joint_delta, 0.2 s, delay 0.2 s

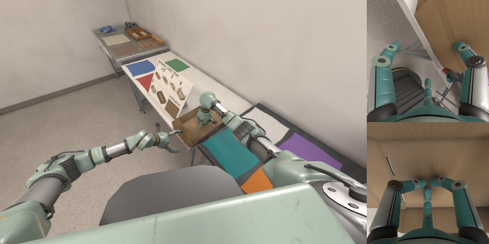R joints 47 19 -43 58 76 -107 -31, 583 -233 812, 1 0 -100, 6 100 0, 11, tips 0 -13 141, 12 6 142, -12 6 142. L joints 47 30 -83 100 -151 47 3, 473 -19 843, 32 -60 -73, 35 -65 68, 121, tips 0 68 150, 59 -34 150, -60 -34 150. Torso joints 473. Base. Head -10 52. Camera 96 -11 1502, 61 -11 -79, -17 -98 0

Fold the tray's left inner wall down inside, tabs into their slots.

R494495497480490521482517t500491505i507504504m495504504 L534470500496508546501478t500493499i488507499m513507500 B500500500
